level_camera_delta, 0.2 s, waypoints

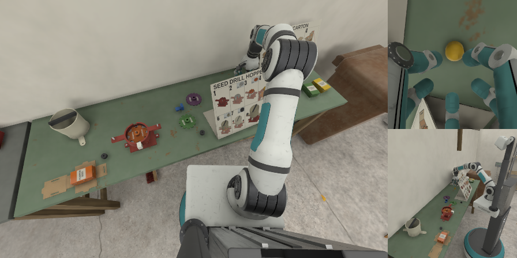R 303 639 711, 0 100 1, 23 -1 97, 48, tips 0 -32 146, 31 -10 147, 19 26 147, -19 26 147, -31 -10 147. Base. Camera 1581, 0 88 48, 100 0 0

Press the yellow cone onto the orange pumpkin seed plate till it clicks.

R500508499500500500501t500500500i500500500m500500500r500500500l500500500 B500500500
